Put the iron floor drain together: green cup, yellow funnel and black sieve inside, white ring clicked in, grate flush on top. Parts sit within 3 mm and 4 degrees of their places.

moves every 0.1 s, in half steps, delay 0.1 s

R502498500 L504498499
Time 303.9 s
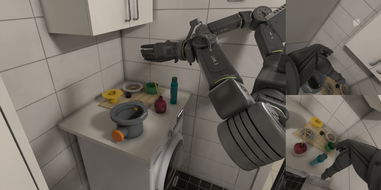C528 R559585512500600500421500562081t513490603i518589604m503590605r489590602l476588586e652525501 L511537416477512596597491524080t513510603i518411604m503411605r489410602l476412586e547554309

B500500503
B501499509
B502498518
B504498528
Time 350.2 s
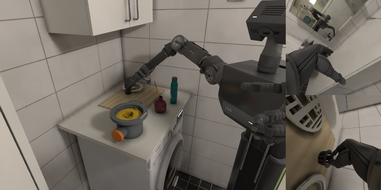C528 R469639544460580544426500432000t513530604i514549605m505537558r492534552l483533547e557557518 L543537310405512528527491596080t513510603i518411604m503411605r489410602l476412586e653554287

R510396412498510498500m500500497r500500498l500500498
R512406397498512500500
R513422385500514500500
R514432377500514500500t502511496m500500498r500501498l500501499
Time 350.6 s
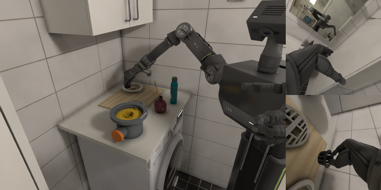C528 R471621531463581546423500436000t513530604i514549605m505537555r492534550l482533545e561540512 L543537310405512528527491596080t513510603i518411604m503411605r489410602l476412586e653553287

R515444373500514498500
R515454369500514498500e518468481
R516464365498516500500m500501499r500501499l500501499e507484491
R516472363498516500500e495492493
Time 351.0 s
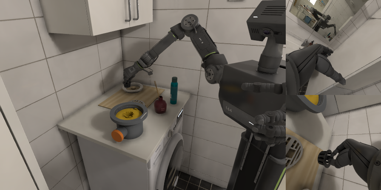C528 R473611510467581549417501444000t513530604i514549605m505537553r492535548l482534544e566531507 L543537310405512528527491596080t513510603i518411604m503411605r489410602l476412586e653553287

R516480363498516500500
R516486363500514500500
R514492363500514500500r499501499l500501499
R514502361500512500500e431508465
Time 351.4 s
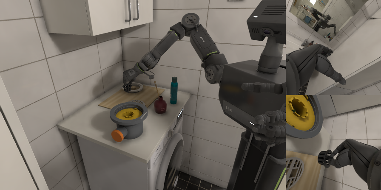C528 R475607486472581552412500452001t513530604i514549605m505538553r492535548l482534543e563530505 L543537310405512528527491596080t513510603i518411604m503411605r489410602l476412586e653553287

R516512363498512500500e420516460
R516524365498510500500e411524453
R514538375e408528444
R513554389e407538442
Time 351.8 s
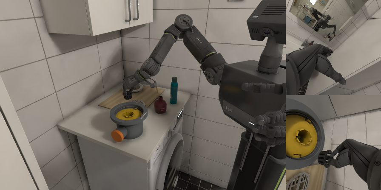C528 R477609463476581554409501459001t513530604i514549605m505538553r491536547l482535542e550532498 L543537309405512528527491596080t513510603i518411604m503411605r489410602l476412586e653553287

R510562422e424548460
R506560457498500500500e442546475
R504544483
hold
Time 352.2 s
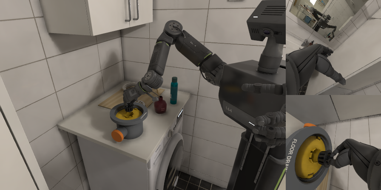C528 R479618448477580555408501460001t513530604i514549605m505538553r491536547l482535542e537538490 L543538309405512528527491596080t513510603i518411604m503411605r489410602l476412586e653554287

hold
R502500502
hold
hold
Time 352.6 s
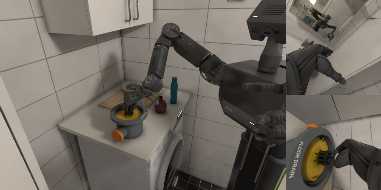C528 R479621447477581554408500460001t513530604i514549605m505538553r491536547l482535542e535540490 L543537309405512528527491596080t513510603i518411604m503411605r489410602l476412586e653554287

hold
hold
R501500504
hold
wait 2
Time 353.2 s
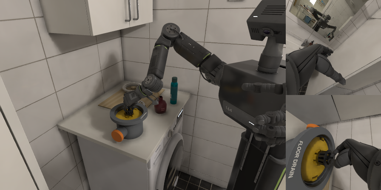C528 R478621448477581554408500460001t513530604i514549605m505538553r491536547l482535542e535540490 L543537309405512528527491596080t513510603i518411604m503411605r489410602l476412586e653554287

R502500502501500506500
R502504502501500510500
R502514502501500510500
R502522502
R502528502
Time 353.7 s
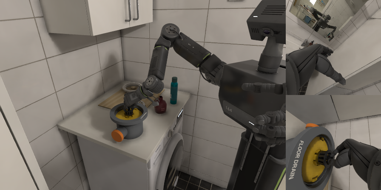C528 R478622448474580554409497460001t513530604i514549605m505538553r491536547l482535542e534541489 L543537309405512528527491596080t513510603i518411604m503411605r489410602l476412586e653554287

R502528502
R502526502
R502520502
R502514502
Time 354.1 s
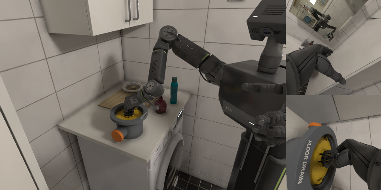C528 R478627448473579555409496460001t513530604i514549605m505538553r491536547l482535542e531543488 L543537309405512528527491596080t513510603i518411604m503411605r489410602l476412586e653554287

R502510502
hold
hold
hold
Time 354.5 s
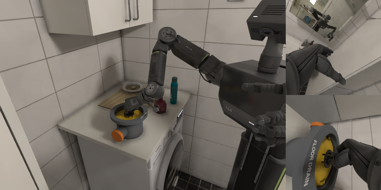C528 R478629448473579555409496460001t513530604i514549605m505538553r491536547l482535542e530545488 L543537309405512528527491596080t513510603i518411604m503411605r489410602l476412586e653554287

R500498502t501505498i501495498
R500496502t501500500i500499500
R500494502t500499500i500501500
R502490502t500499500i500502500
R503468510t500498500i500502500
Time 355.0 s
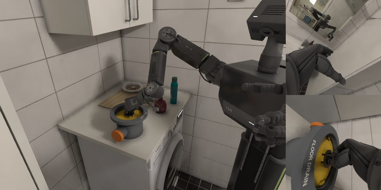C528 R478629448473579555409496460003t513528604i514550605m505538553r491536547l482535542e531544488 L543537309405512528527491596080t513510603i518411604m503411605r489410602l476412586e653554287

R503446524t500498500i500503500
R504442562496506501500t499492500i499508500m500499503r500498502l500499503
R505456600490514501500t499486500i499514500r500498503
R506478620482524502500t499483500i499517500m500500505r500498506l501498505e584544614
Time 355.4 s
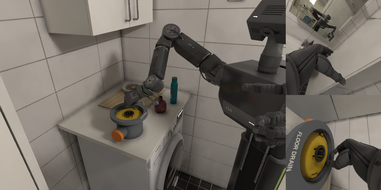C528 R479621454473580554408496461010t513523604i513556605m505537554r491535548l481535544e536542493 L543537309405512528527491596080t513510603i518411604m503411605r489410602l476412586e653554287

R504494623476532505500t500487500m500500505l500499502e581560606
R505506612473536506500m500500505l501498503e572560587
R504512602471538506500m500500504r500500502l501499502e563542562
R505514594470540504500m500500503e554522543
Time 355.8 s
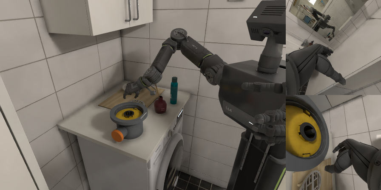C528 R479620473480586546403489479032t512509604i512570605m505537560r491534553l482533548e550550511 L543537310405512528527491596080t513510603i518411604m503411605r489410602l476412586e653554287

R506514590470540504500r500500502l500500501
R505514586470542504500l500500501
R505514584471540506500
R503514582471540506500
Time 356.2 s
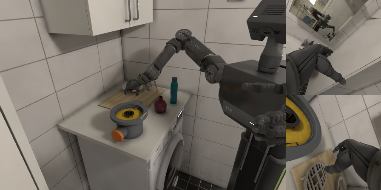C528 R480623488487593533401485504033t513508604i512570605m505537562r491534555l482532549e559552517 L543537309405512528527491596080t513510603i518411604m503411605r489410602l476412586e653554287

R505514580473540506500
R504514578472540504500
R506516576470540504500
R504516576471540506500
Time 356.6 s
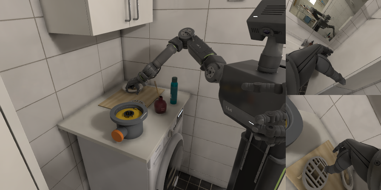C528 R480626501491598519405485529033t513508604i512570605m505537562r491534555l482532550e564550519 L543537310405512528527491596080t513510603i518411604m503411605r489410602l476412586e653554287

R506516576471540506500
R506516576471540506500
R506518576471540506500
R506520576471540506500
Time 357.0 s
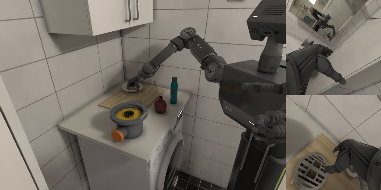C528 R481629513490599504415490552033t513508604i512570605m505537562r491534555l482532550e567550520 L543537310405512528527491596080t513510603i518411604m503411605r489410602l476412586e653554287

R506522578470538504500
R507522580472538504500
R507522582473538506500
R507524584471540506500
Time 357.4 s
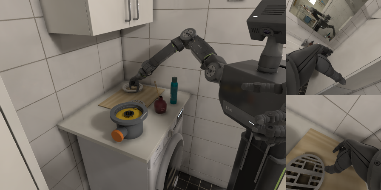C528 R481633526487599489429499571033t513508604i512570605m505537562r491534555l482532550e568551521 L543537310405512528527491596080t513510603i518411604m503411605r489410602l476412586e653554287

R508528588471540506500
R509532596471540506500
R508536602473538506500
R507542612474536505500
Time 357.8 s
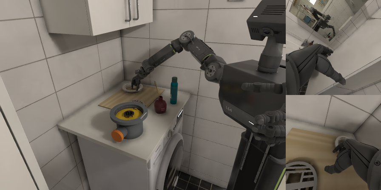C528 R482638540480595475447511584033t513508604i512570605m505537562r491534555l482532550e568555522 L543537310405512528527491596080t513510603i518411604m503411605r489410602l476412586e653554287

R507548616478530503500
R508548606486520502500
R507542586
R505526552
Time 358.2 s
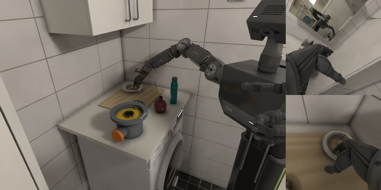C528 R483646559474591467461521590033t513508604i512570605m505537562r491534555l482532550e565566524 L543537310405512528527491596080t513510603i518411604m503411605r489410602l476412586e653554287

R503512524
hold
hold
hold
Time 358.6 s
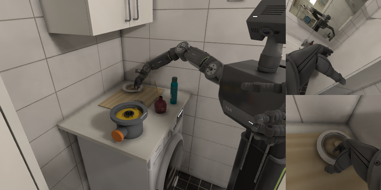C528 R483649563473591468462521590033t513508604i512570605m505537562r491534555l482532550e564571524 L543537310405512528527491596080t513510603i518411604m503411605r489410602l476412586e653553287

hold
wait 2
R504498497
hold
hold
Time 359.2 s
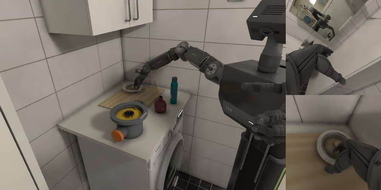C528 R483649563474591468462521590033t513508604i512570605m505537562r491534555l482532550e563571524 L543537310405512528527491596080t513510603i518411604m503411605r489410602l476412586e653553287

hold
R502512500500500502500t500504500i500497500
R502524502t500509500i500492500
R502528502t500513500i500488500
R502524500t500511500i500488500
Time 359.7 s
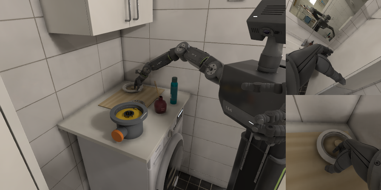C528 R483651563473591468462520590029t513511604i512568605m505537562r491534555l482532550e563572524 L543537310405512528527491596080t513510603i518411604m503411605r489410602l476412586e653553287

R502514500t500510500i500489500
Rt500508500i500494500
Rt500502500i500499500
Rt500504499i501493498
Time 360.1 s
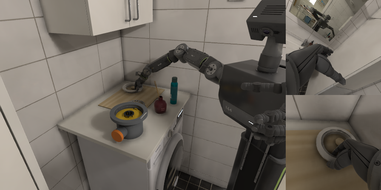C528 R483654563473591468462520590012t513522605i512556606m505537562r491534555l482532550e562574524 L543537310405512528527491596080t513510603i518411604m503411605r489410602l476412586e653553287

Rt501513495i503483494m500500498r500500498l500501499
Rt502523491i504474489m500500497l501500498
Rt503524490i505474489r500500497
R502494498t503525490m500500497l501501498
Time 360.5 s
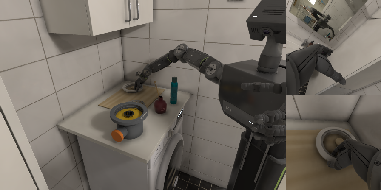C528 R483654564473591468462520590010t513523604i515554605m505537560r491534554l482533548e562574524 L543537310405512528527491596080t513510603i518411604m503411605r489410602l476412586e653553287

R502482498m500500497r500500498l501500498
R504466497r500500498
R504440497m500500497r500500498l500500498
R505416489
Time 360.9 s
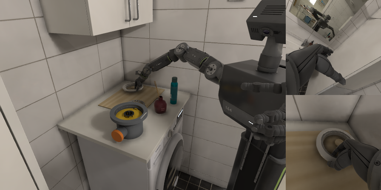C528 R483651563473591468462520590009t512524604i513554605m506537557r492534551l483533546e563572524 L543537310405512528527491596080t513510603i518411604m503411605r489410602l476412586e653553287

R507402463t503523491m500500498r500500498l500500498
R509400430500498502500t502522492i505473488m500500498r500501498l500501498
R511410400500494502500e541412486
R510422382500490502500
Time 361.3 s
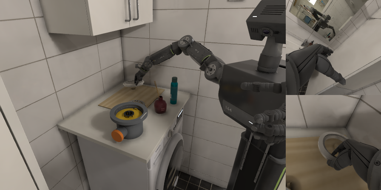C528 R484636557473591468462520590008t515525603i513555605m506537554r492534549l482534544e568562524 L543537310405512528527491596080t513510603i518411604m503411605r489410602l476412586e653554287

R511434371502486502500t500521492m500501499r500501499l500501499
R512444367502484502500
R514450363503480504500
R514454361503478504500
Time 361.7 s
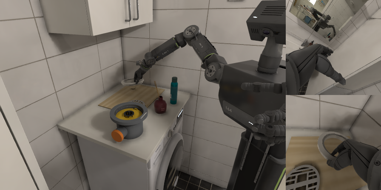C528 R485626536474591468455518587009t515525603i513555606m506538553r492535548l482535543e573547520 L543537310405512528527491596080t513510603i518411604m503411605r489410602l476412586e653553287

R514458361503478504500t499521492r500501499
R513462359503476504500
R513466359503476504500
R513468359503476504500
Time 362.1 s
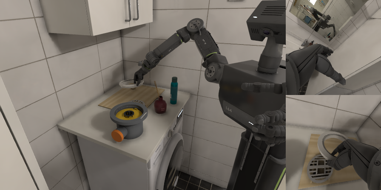C528 R487619513477591467444515581009t515525603i513555606m506538553r492536547l482535543e576538515 L543537310405512528527491596080t513510603i518411604m503411605r489410602l476412586e653553287

R513472359503476504500
R513474359503476504500
R513476357503476504500
R513480357503476504500
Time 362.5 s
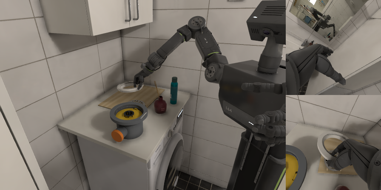C528 R489614489480592466433513574009t514525603i513555606m506538553r492536547l482535543e575535513 L543537310405512528527491596080t513510603i518411604m503411605r489410602l476412586e653553287

R513484357503478504500
R513488357503480504500
R513494359503482504500
R514500361503484504500
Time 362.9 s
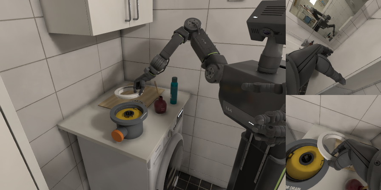C528 R491612465482592466425510565009t514525603i513555606m506538553r492536547l482535543e568537512 L543537310405512528527491596080t513510603i518411604m503411605r489410602l476412586e653553287

R513510369e405504452
R513518383498494502500e409492436
R510526408
R509530434
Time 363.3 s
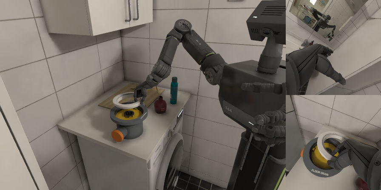C528 R492614444483593467421508561009t514525603i513555606m506538553r492536547l482535543e553538505 L543537310405512528527491596080t513510603i518411604m503411605r489410602l476412586e653553287

R507522463498498500500
R504512483t499520492i504472487
hold
hold
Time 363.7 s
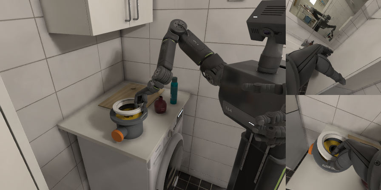C528 R493618438484593466421508561009t514525603i513555606m506538553r492536547l482535543e545537498 L543537309405512528527491596080t513510603i518411604m503411605r489410602l476412586e653554287

hold
hold
hold
hold
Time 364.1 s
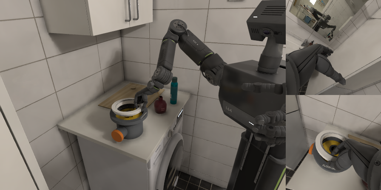C528 R493618437484592465421509560009t512525603i514555606m506538553r492536547l482535543e545537498 L543537309405512528527491596080t513510603i518411604m503411605r489410602l476412586e653554287

R503498504
R501498504t502521493
hold
R500498502500500502500
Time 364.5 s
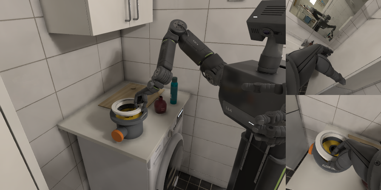C528 R493618438484592465421509560009t512525603i514555606m506538553r492536547l482535543e545537498 L543537310405512528527491596080t513510603i518411604m503411605r489410602l476412586e653554287

R502498502
hold
Rt503522492
R504500503499500496500
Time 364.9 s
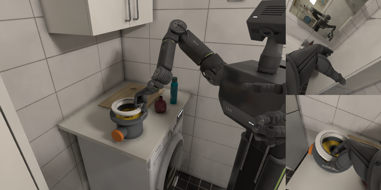C528 R493618438483592465421508560009t512524604i514554605m506538553r492536547l482535543e545537498 L543537309405512528527491596080t513510603i518411604m503411605r489410602l476412586e653554287

R507506507495500491500
R507512509494500489500
R505516507
R501516506
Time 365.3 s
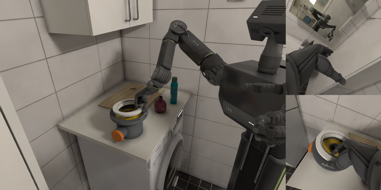C528 R494619438487592464421513560009t513524604i514554605m506538553r492536547l482535543e545538500 L543537309405512528527491596080t513510603i518411604m503411605r489410602l476412586e653554287

R497516506
R497516504503500506500
R501518504507500509500
R504518501508500511500
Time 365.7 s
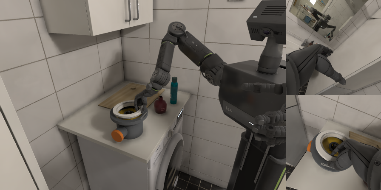C528 R493623439488592464421513560009t513524604i514554605m506538553r492536547l482535543e544540500 L543537309405512528527491596080t513510603i518411604m503411605r489410602l476412586e653554287

R504518499508500511500t503522492i503474488
R504514499
hold
hold
